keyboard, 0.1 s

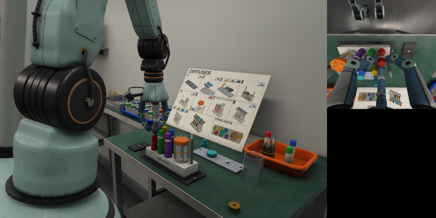R -29 247 709, 0 100 0, -16 0 99, 20, tips 0 -18 146, 16 9 146, -16 9 146. Base. Camera 360, 0 25 97, 100 0 0

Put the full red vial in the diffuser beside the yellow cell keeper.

> z40 thumb 0 -5 0 index 4 2 0 middle -4 2 0
